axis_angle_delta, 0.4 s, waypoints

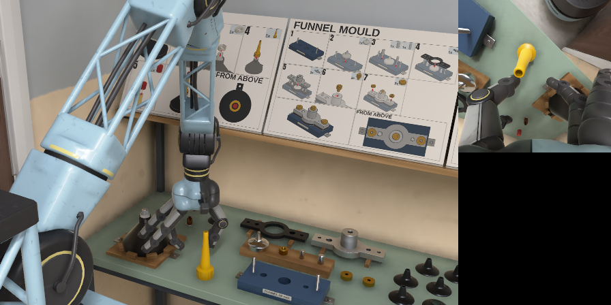R 647 83 895, -1 2 -100, -65 76 2, 52, tips 0 -41 176, 30 121 161, 0 34 178, -30 124 157. Camera -384 -530 1607, 83 42 -37, 46 -88 3

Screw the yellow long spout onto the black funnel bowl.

position: 0.7 -1.3 -1.1; rotation: -0.27 -0.02 0.96 3.3; gripper: 4.7; thumb: 0.0 0.5 0.0; index: 0.0 0.4 -0.4; middle: 0.0 0.0 0.0; ring: 0.0 0.1 0.0
